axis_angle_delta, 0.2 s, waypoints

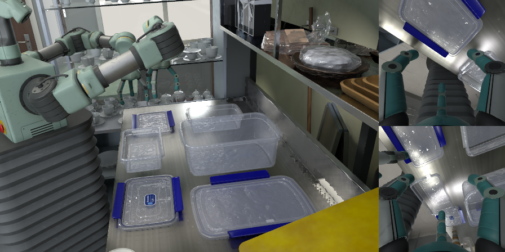R 498 -141 231, -1 0 -100, 3 -100 0, 116, tips 0 -68 148, 57 32 148, -57 32 148. L 475 29 163, 0 0 -100, 52 -86 0, 106, tips 0 63 148, 52 -30 149, -52 -30 149. Base. Camera -263 -1118 645, 61 66 -43, 71 -70 -5

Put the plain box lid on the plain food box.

right position: 7.9 5.7 -6.2; rotation: 0.00 -0.01 1.00 37.5; gripper: 12.3; thumb: 0.0 -0.2 -0.2; index: 0.4 0.3 -0.2; middle: -0.4 0.3 -0.2
left position: 1.3 3.9 -2.4; rotation: 0.00 0.01 1.00 16.7; gripper: 12.3; thumb: 0.0 0.7 -0.2; index: 0.9 -0.6 -0.2; middle: -0.9 -0.6 -0.2
base: 0.0 -0.1 0.1
